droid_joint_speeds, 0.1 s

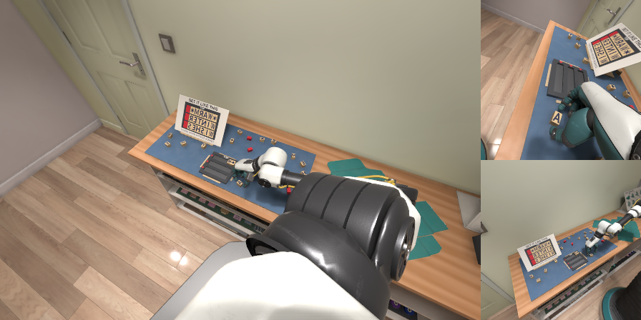R joints -31 48 113 39 -37 22, 326 -365 36, 0 21 -98, 100 1 0, 19, tips 15 23 124, 16 71 126, 6 43 74, -10 40 66, -21 39 59. Torso joints 416. Base. Head -47 52. Camera 43 -60 726, 41 -45 -79, -73 -68 0

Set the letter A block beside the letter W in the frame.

[0.00, 0.00, 0.00, 0.00, 0.00, 0.00, 0.80, 0.000, 0.000, 0.000, 0.000, 0.000, 0.000, 0.000, 0.000, 0.000, 0.000, 0.000, 0.000, 0.000, 0.000, 0.000, 0.000, 0.000, 0.000, 0.00, 0.00, 0.00]
